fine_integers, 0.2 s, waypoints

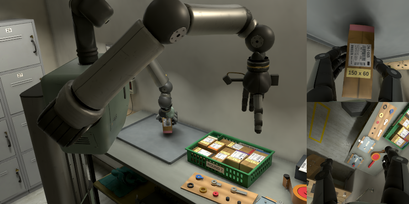R 559 0 478, 0 0 -100, 0 100 0, 126, tips 0 -75 145, 23 74 147, 0 74 147, -23 74 147. L 169 756 94, -6 60 -80, -99 -12 -1, 52, tips 0 38 145, 23 -31 147, 0 -32 147, -23 -32 147. Base. Camera 430 -842 869, -19 91 -37, 98 18 -7
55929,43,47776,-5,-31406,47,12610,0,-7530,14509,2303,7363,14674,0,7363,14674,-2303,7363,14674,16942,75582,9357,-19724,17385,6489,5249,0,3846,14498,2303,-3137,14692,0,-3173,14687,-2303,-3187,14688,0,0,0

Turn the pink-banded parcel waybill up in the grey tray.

56038,-46,47719,-7,-31406,18,12610,0,-7528,14510,2303,7360,14675,0,7360,14675,-2303,7360,14675,18148,75083,10178,-22352,18124,4145,3754,0,2558,14301,2303,-2422,14561,0,-2449,14563,-2303,-2366,14571,16,-5,-5
